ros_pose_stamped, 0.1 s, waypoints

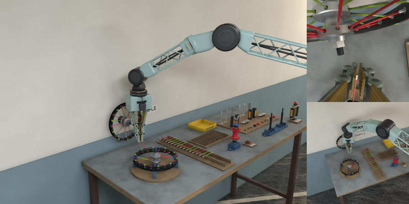R 1071 -193 92, 0 0 -100, -85 -52 0, 5. Base. Camera 802 1319 733, 12 -95 -28, -99 -12 0
pose: {position: {x: 1.0707, y: -0.1927, z: 0.0916}, orientation: {x: 0.872, y: -0.490, z: 0.000, w: 0.000}}
gripper: {position: 0.0052}
base: {forward: 0.0000, left: 0.0000, turn_left: 0.000}

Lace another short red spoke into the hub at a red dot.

pose: {position: {x: 1.0675, y: -0.1879, z: 0.0893}, orientation: {x: 0.873, y: -0.488, z: -0.001, w: -0.001}}
gripper: {position: 0.0000}
base: {forward: -0.0003, left: 0.0003, turn_left: 0.001}
